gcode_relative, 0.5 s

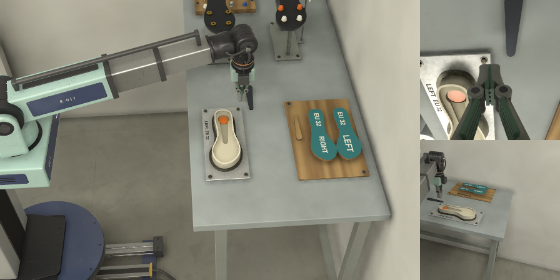R 740 134 864, 0 0 -100, 100 -1 0, 0. Base. Camera 589 -1201 2212, 2 65 -76, 100 -6 -2

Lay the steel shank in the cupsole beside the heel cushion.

G91 G1 X19.0 Y-0.7 Z-12.6 A-0.2 B0.1 C0.0 S32.0
